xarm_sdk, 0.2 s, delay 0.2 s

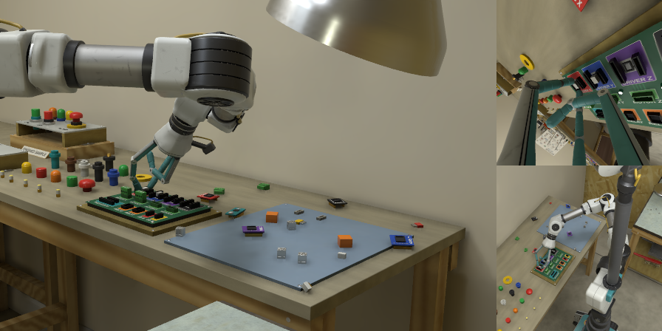R 490 -76 27, 1 61 -80, -91 -32 -26, 40, tips 0 -18 200, -38 -22 123, -15 9 200. Base. Camera -448 -1244 418, 72 66 -22, 67 -74 2
arm.set_servo_cartesian([489.5, -76.3, 27.4, -161.9, 33.1, -60.4])
arm.set_gripper_position(197)
arm.move_thumb(0.0, -18.1, 199.5)
arm.move_index(-38.1, -22.2, 122.8)
arm.move_middle(-15.1, 9.2, 199.5)
base.move(0.0, 0.0, 0.0)

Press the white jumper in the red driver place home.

arm.set_servo_cartesian([484.5, -79.3, 42.6, -171.2, 11.9, -47.0])
arm.set_gripper_position(196)
arm.move_thumb(0.0, -18.7, 199.6)
arm.move_index(-37.7, -22.2, 123.1)
arm.move_middle(-14.7, 9.7, 198.7)
base.move(-0.1, 0.1, 0.0)
